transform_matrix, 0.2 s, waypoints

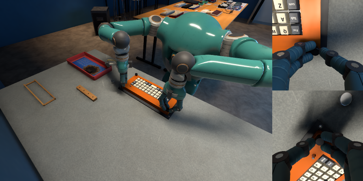R 515 -137 44, 0 -1 -100, -75 -66 0, 8, tips 0 -12 146, 12 14 147, -12 12 147. L 512 138 44, 0 0 -100, 6 100 0, 7, tips 0 11 146, 12 -11 148, -12 -15 147. Base. Camera 889 248 501, -56 -45 -69, -63 77 1
right matrix: 0.660 -0.752 0.003 0.515 -0.752 -0.660 -0.009 -0.137 0.009 0.003 -1.000 0.044; gripper: 0.008; thumb: 0.000 -0.012 0.146; index: 0.012 0.014 0.147; middle: -0.012 0.012 0.147
left matrix: -0.998 0.064 -0.004 0.512 0.064 0.998 0.000 0.138 0.004 0.000 -1.000 0.044; gripper: 0.007; thumb: 0.000 0.011 0.146; index: 0.012 -0.011 0.148; middle: -0.012 -0.015 0.147
base: 0.000 0.000 0.000

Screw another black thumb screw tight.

right matrix: 0.497 -0.868 0.001 0.515 -0.868 -0.497 -0.009 -0.138 0.008 0.004 -1.000 0.044; gripper: 0.000; thumb: 0.000 -0.002 0.141; index: 0.012 0.002 0.143; middle: -0.012 0.002 0.143
left matrix: -0.963 0.270 -0.004 0.513 0.270 0.963 0.001 0.137 0.004 0.000 -1.000 0.045; gripper: 0.000; thumb: 0.000 0.004 0.142; index: 0.012 -0.005 0.144; middle: -0.012 -0.006 0.144
